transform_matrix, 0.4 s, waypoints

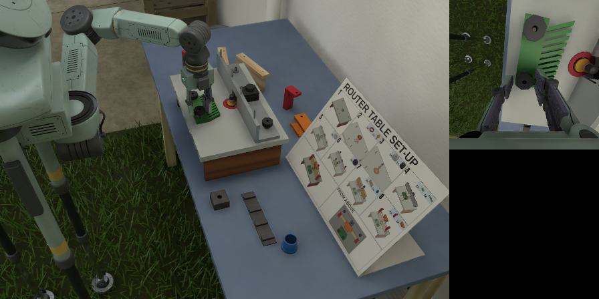R 577 118 169, 0 0 -100, 99 17 0, 41. Base. Camera 344 -894 1030, 21 67 -71, 96 -29 1
matrix: -0.172 0.985 0.004 0.577 0.985 0.172 -0.003 0.118 -0.004 0.004 -1.000 0.169; gripper: 0.041
base: 0.000 0.000 0.000

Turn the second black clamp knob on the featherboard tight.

matrix: -0.168 0.986 0.004 0.578 0.986 0.168 -0.003 0.118 -0.004 0.003 -1.000 0.169; gripper: 0.027
base: 0.001 0.001 0.000
